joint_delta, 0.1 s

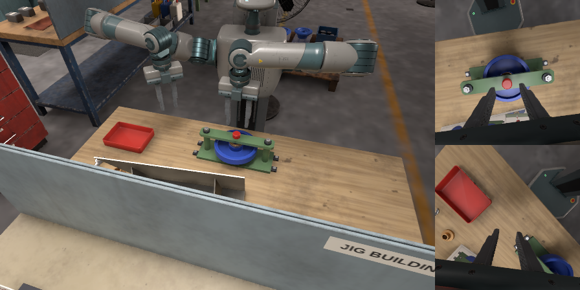R joints 135 56 -110 125 -60 92 35, 434 -284 186, 0 0 -100, -51 86 0, 40. L joints 118 16 -92 105 117 -89 81, 489 -8 183, 0 0 -100, 11 99 0, 56. Torso joints 573. Base. Camera 1251 55 813, -70 -13 -70, -17 99 -1

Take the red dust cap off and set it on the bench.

L469500480527463530517500 B500500500
